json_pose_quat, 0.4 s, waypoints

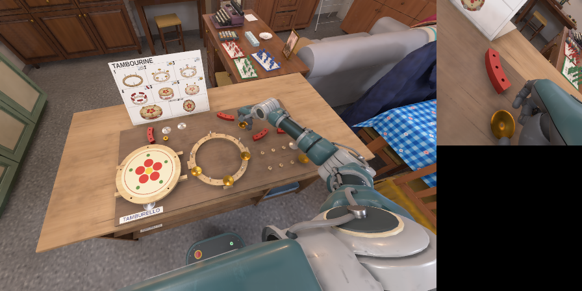R 614 -294 29, 2 1 -100, 98 17 2, 29, tips 16 16 107, 16 78 108, 6 44 74, -10 40 66, -21 39 60. Base. Camera 120 -23 680, 52 -14 -84, -27 -96 0
{"arm": {"position": [0.614, -0.294, 0.029], "rotation": [0.004, 0.643, 0.766, 0.008], "gripper": 0.029, "thumb": [0.016, 0.016, 0.107], "index": [0.016, 0.078, 0.108], "middle": [0.006, 0.044, 0.074], "ring": [-0.010, 0.040, 0.066], "little": [-0.021, 0.039, 0.060]}, "base": [0.000, 0.000, 0.000]}

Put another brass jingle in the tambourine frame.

{"arm": {"position": [0.614, -0.294, 0.009], "rotation": [0.007, 0.643, 0.766, 0.010], "gripper": 0.030}}
